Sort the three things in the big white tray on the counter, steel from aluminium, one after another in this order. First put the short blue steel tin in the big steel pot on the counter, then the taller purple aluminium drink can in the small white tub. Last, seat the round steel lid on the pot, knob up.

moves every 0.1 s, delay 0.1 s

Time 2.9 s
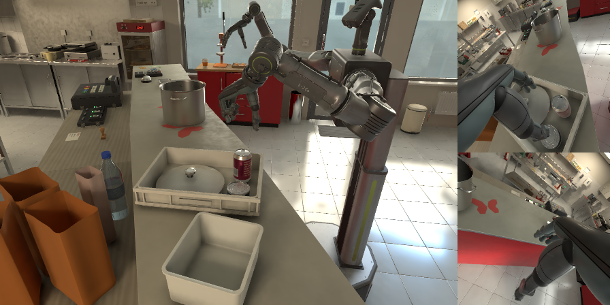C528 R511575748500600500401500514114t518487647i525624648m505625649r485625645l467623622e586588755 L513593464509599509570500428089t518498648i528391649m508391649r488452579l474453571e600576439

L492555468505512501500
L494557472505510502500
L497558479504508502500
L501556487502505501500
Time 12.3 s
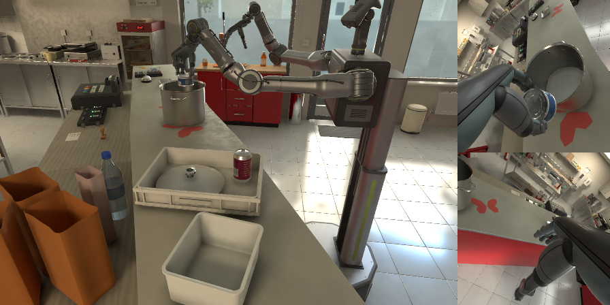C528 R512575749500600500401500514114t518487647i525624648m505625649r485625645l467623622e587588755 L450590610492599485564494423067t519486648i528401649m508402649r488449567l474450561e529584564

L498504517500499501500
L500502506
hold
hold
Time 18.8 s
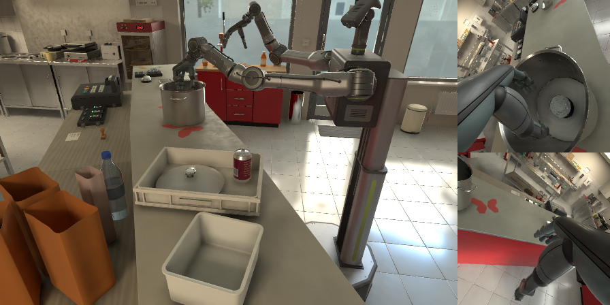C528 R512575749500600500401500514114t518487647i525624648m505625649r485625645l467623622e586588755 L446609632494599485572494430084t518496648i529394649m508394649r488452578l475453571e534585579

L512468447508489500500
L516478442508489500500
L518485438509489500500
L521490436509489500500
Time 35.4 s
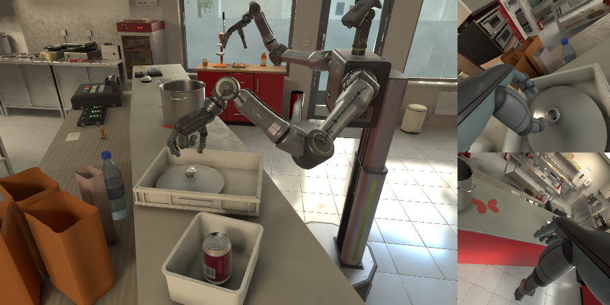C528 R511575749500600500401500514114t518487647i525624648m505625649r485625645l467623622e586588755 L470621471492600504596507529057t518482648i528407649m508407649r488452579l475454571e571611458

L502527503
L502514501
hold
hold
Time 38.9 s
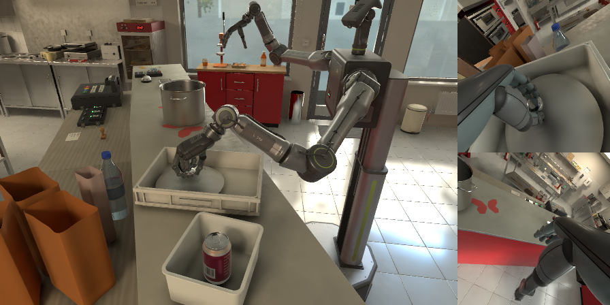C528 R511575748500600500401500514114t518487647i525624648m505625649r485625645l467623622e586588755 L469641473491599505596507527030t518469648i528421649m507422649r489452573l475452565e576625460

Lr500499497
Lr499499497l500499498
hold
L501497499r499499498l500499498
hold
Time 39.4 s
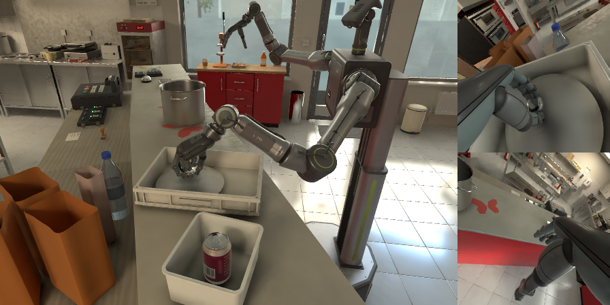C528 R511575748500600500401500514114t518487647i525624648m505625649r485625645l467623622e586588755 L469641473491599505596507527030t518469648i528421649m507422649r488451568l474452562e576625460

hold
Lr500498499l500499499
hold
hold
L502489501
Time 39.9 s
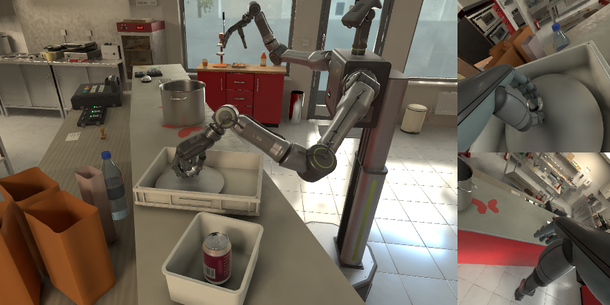C528 R511575748500600500401500514114t518487647i525624648m505625649r485625645l467623622e586588755 L469641472491599505596507527030t518469648i528421649m507422649r488449567l474450560e576625460

L502479501
L502464501
L502452502t501480495i499509498m500511496
L500443507500501500500t501478494i499511497m500512495
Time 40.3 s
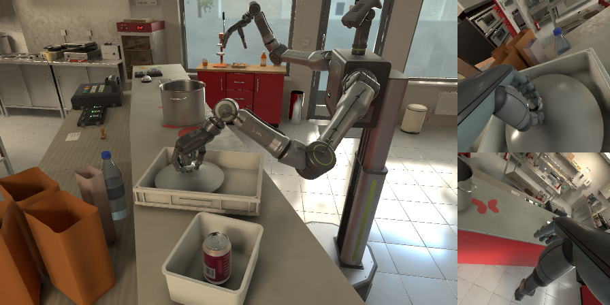C528 R511575748500600500401500514114t518487647i525624648m505625649r485625645l467623622e586588755 L469634472491599505596507527030t518469648i528421649m507421649r488449567l474450560e575622459

L498439515500502499500t502475493i498512497m500513495
L495444529501504499500t502474492i498512496
L492451541501505499500m500513495
L489460551501506500500
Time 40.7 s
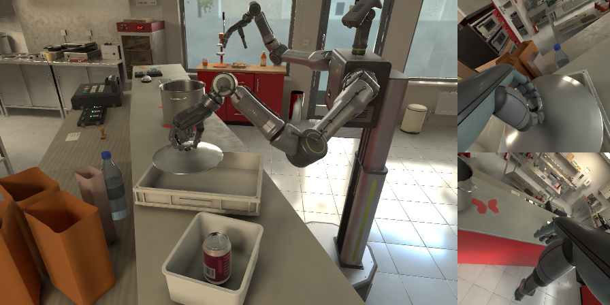C528 R512574748500600500401500514114t518487647i525624648m505625649r485625645l467623622e586588755 L467615478492600506597506524029t518469648i528422649m507422649r488449567l474450560e567612462

L488466556500507500500
L488471559500507500500
L489474560500507500500
L489476561501507499500
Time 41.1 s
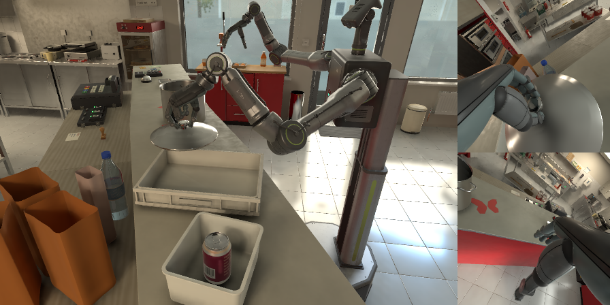C528 R511575748500600500401500514114t518487647i525624648m505625649r485625645l467623622e586588755 L462603500493600507599506516029t518469648i528422649m507422649r488449567l474450560e550608479

L489478561501507499500
L489479562501507499500
L489480562500506500500
L489480562500506500500
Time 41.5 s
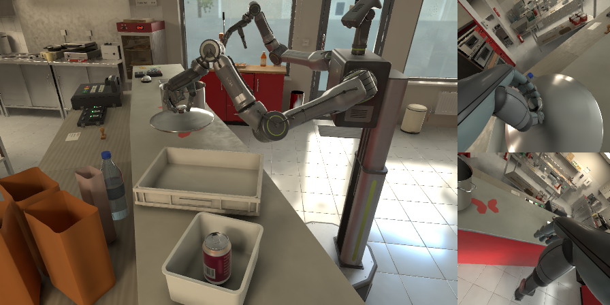C528 R511575748500600500401500514114t518487647i525624648m505625649r485625645l467623622e587588755 L457596522495600509600504507029t518469648i528422649m507422649r488449567l474450560e539605496

L489481562500506500500
L490481562500507500500
L491482562500507500500
L491482562501506500500
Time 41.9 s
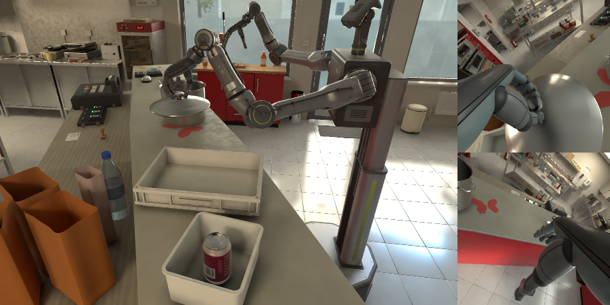C528 R511575749500600500401500514114t518487647i525624648m505625649r485625645l467623622e587588755 L453591541496600509600504501029t518469648i528422649m507422649r488449567l474450560e533602511

L491482562501506500500
L491483562500506500500
L492483562500506500500
L493483562500505500500
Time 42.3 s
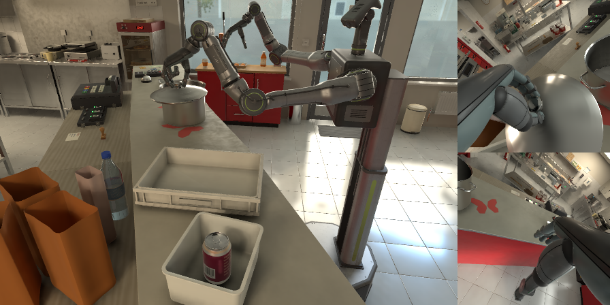C528 R511575749500600500401500514114t518487647i525624648m505625649r485625645l467623622e587588755 L448585563498600509600503493029t518469648i528422649m507422649r488449567l474450560e528596529

L493483562500505500500
L493484562500505501500
L494485562500506501500
L495486562500505501500
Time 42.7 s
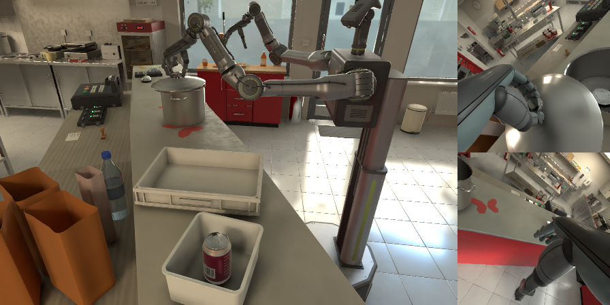C528 R512575749500600500401500514114t518487647i525624648m505625649r485625645l467623622e587588755 L444580589499600509599502486029t518469648i528422649m507422649r488449567l474450560e527584551

L496486562500505501500
L497487562500505502500
L498489562500505502500
L499493562501505503500
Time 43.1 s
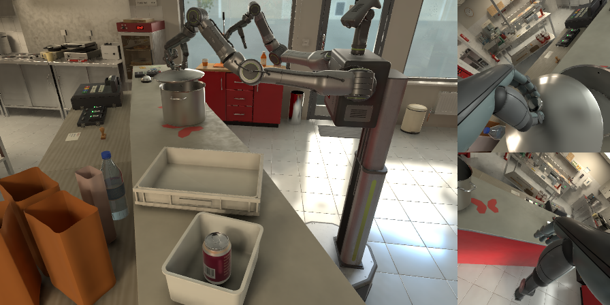C528 R511575749500600500401500514114t518487647i525624648m505625649r485625645l467623622e587588755 L442576608500600508598502480029t518469648i528422649m507422649r488449567l474450560e529574563

L500497560501504503500
L502506555501504504500
L503514548501503504500
L504521533
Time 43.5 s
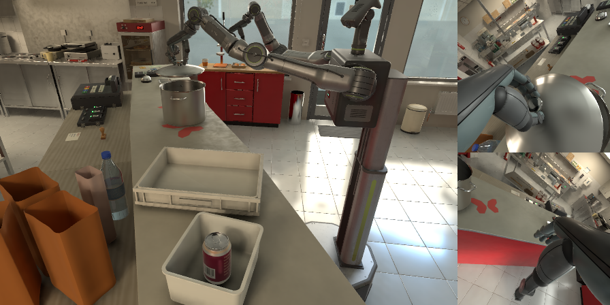C528 R512575749500600500401500514114t518487647i525624648m505625649r485625645l467623622e587588755 L441578632497600508596505474029t518469648i528422649m507422649r488449567l474450560e536560581

L503523518501501502500
L502517505
L503509499
hold
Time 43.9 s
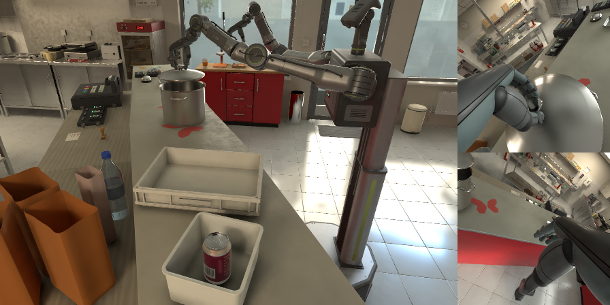C528 R511575749500600500401500514114t518487647i525624648m505625649r485625645l467623622e586588755 L440584638496600508596506473029t518469648i528422649m507422649r488449567l474450560e537563584

hold
hold
hold
hold
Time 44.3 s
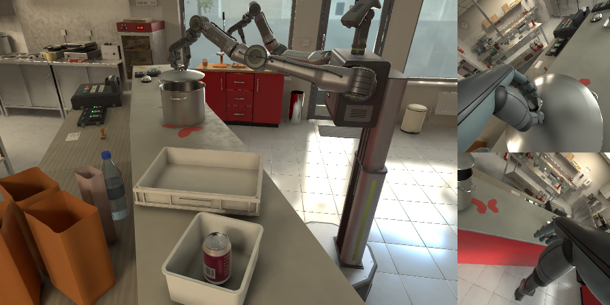C528 R512575749500600500401500514114t518487647i525624648m505625649r485625645l467623622e586588755 L440584638496600509596506473029t518469648i528422649m507422649r488449567l474450560e537564584

L505506496
L506513496500501501500
L507520496
L506522497
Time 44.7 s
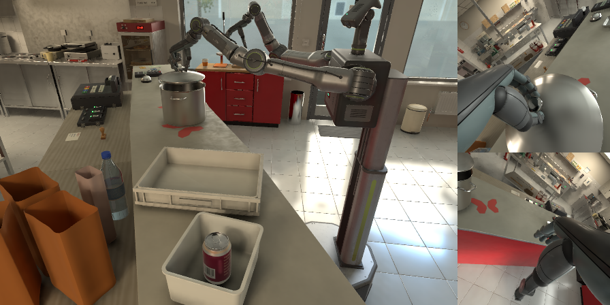C528 R512575749500600500401500514114t518487647i525624648m505625649r485625645l467623622e586588755 L441587638495599509596507473029t518469648i528422649m507422649r488449567l474450560e536568583

L505520497
L505517498
L504513498
L504509498
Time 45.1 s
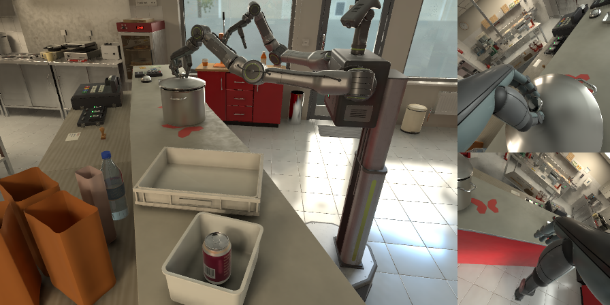C528 R511575749500600500401500514114t518487647i525624648m505625649r485625645l467623622e586588755 L441595638495599509596507473029t518469648i528422649m507422649r488449567l474450560e535579582

L503505498
hold
hold
L502501498t501487497i499506499m500507498
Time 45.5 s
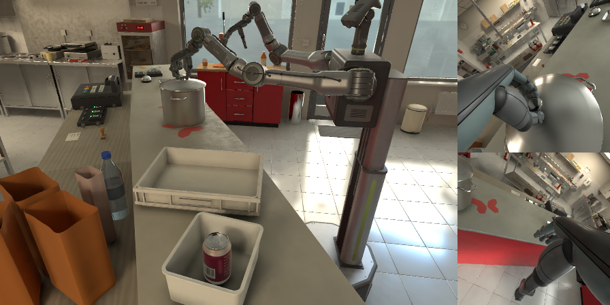C528 R512575749500600500401500514114t518487647i525624648m505625649r485625645l467623622e586588755 L442597638495600509596507473029t518469648i528421649m507422649r488449567l474450560e535581582

Lt500501500i500501500m500501500
Li500499500m500499500
L502501497
Lt500501500i500499500m500499500
Li500499500m500499500
Lt500505500i500495500m500495500r500500501l500500501
Lt499509500i500492500m500491499r500501502l500501502
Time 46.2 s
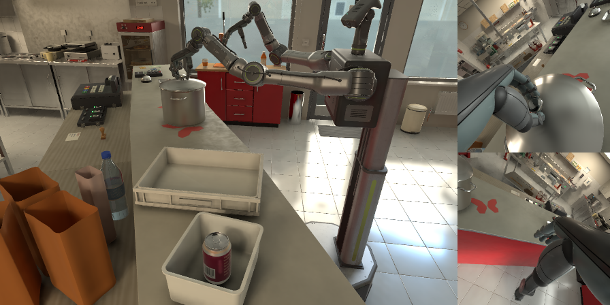C528 R512575749500600500401500514114t518487647i525624648m505625649r485625645l467623622e586588755 L442597638495599509596507472034t519471648i528419649m507419650r488449567l474450560e535581582

Lt499510500r500502507l501502506
Lt499509500i500497500m500496500r500501504l501503507
Lr500503505l500501504
Lr500502504l500500503
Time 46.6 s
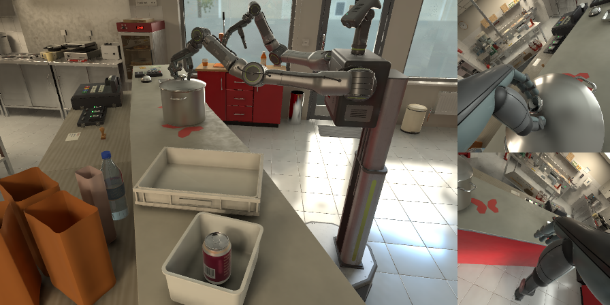C528 R512575749500600500401500514114t518487647i525624648m505625649r485625645l467623622e586588755 L441597638495600509596507473051t517480648i528412649m507411649r488451572l474453566e535581582

L503494498t500500501r500502504l501500502
L503486498l501500502
L504474497500500500500t500497501r500500502l501500502
L508463494t501496500r500499502
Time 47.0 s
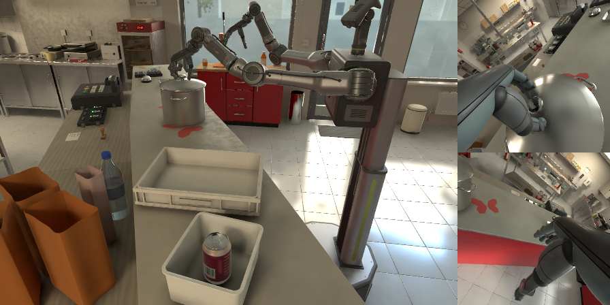C528 R512575749500600500401500514114t518487647i525624648m505625649r485625645l467623622e586588755 L441596638495599509596507473053t517482648i528412649m507411649r488453576l474453569e535580582

L514459490l500501501
L523463484500500499500
L528470479t500499500
L532477476
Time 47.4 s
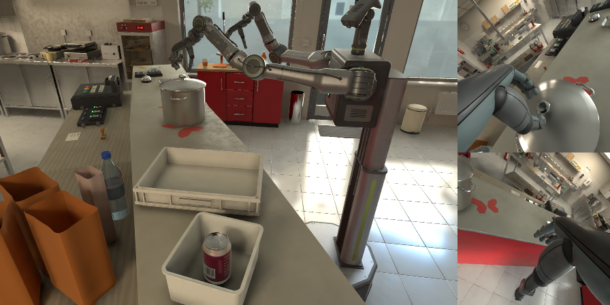C528 R512575749500600500401500514114t518487647i525624648m505625649r485625645l467623622e586588755 L446582635495600509596507473049t518478648i528412649m507411649r488452578l474454571e534575580

L534481475
L533485477500500500500
L528489480
L519493486
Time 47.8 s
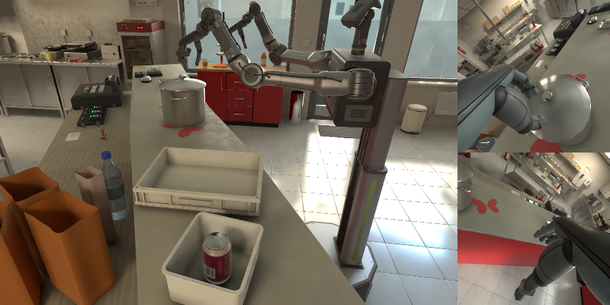C528 R511575749500600500401500514114t518487647i525624648m505625649r485625645l467623622e586588755 L456576628495599509596507473048t518477648i528412649m507411649r488452578l474454571e532582576

hold
hold
hold
hold
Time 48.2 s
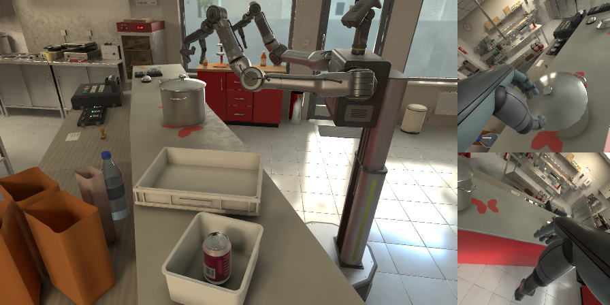C528 R512575749500600500401500514114t518487647i525624648m505625649r485625645l467623622e586588755 L460574625495599509596507473048t518477648i528412649m507411649r488452578l474454571e532584574

hold
hold
hold
L502500497
L502500497
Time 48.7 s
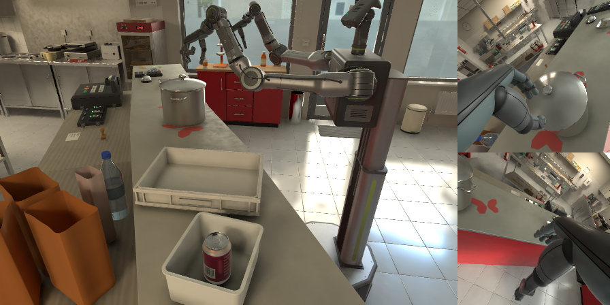C528 R512575749500600500401500514114t518487647i525624648m505625649r485625645l467623622e586588755 L460574625495600509596507473048t518477648i528412649m507411649r488452578l474454571e532584574

hold
hold
hold
hold
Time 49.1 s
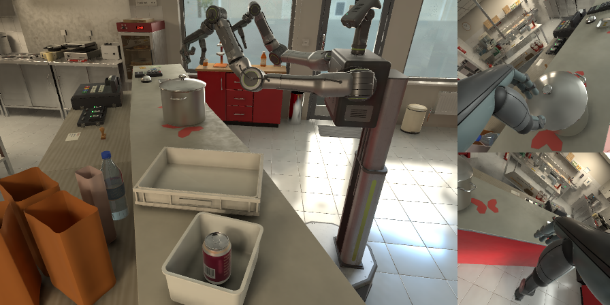C528 R512575749500600500401500514114t518487647i525624648m505625649r485625645l467623622e586588755 L460574625495600509596507473048t518477648i528412649m507411649r488452578l474454571e532585574

hold
hold
hold
hold
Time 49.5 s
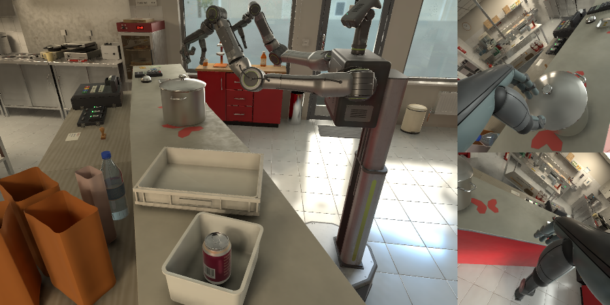C528 R512575749500600500401500514114t518487647i525624648m505625649r485625645l467623622e586588755 L460574625495600509596507473048t518477648i528412649m507411649r488452578l474454571e532585574

done
